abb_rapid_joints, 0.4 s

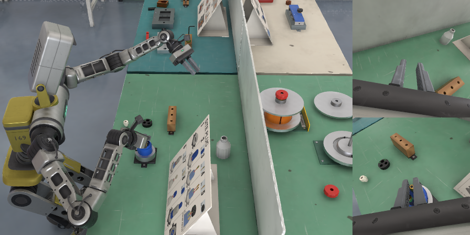R joints 52 57 -35 130 -102 67 11, 432 -120 97, 50 63 -60, 78 -62 0, 10. L joints 84 32 -42 55 -95 74 -31, 680 212 180, 57 -59 -57, -72 -70 0, 23. Torso joints 241. Base. Camera 442 -1343 1214, 7 76 -64, 99 -11 -2
T_ROB_R: MoveAbsJ [52.2,56.5,-34.7,129.9,-101.8,67.3,10.9], vmax, fine, tool0;
T_ROB_R: g_MoveTo 10.0;
T_ROB_L: MoveAbsJ [83.6,31.7,-42.2,54.9,-94.7,73.5,-30.6], vmax, fine, tool0;
T_ROB_L: g_MoveTo 23.0;
Set_torso [241.2];
Set_base [0.0,0.0,0.0];

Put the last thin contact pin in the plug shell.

T_ROB_R: MoveAbsJ [51.6,56.7,-34.8,130.0,-102.2,66.9,10.8], vmax, fine, tool0;
T_ROB_R: g_MoveTo 23.0;
Set_base [-0.2,0.0,0.0];
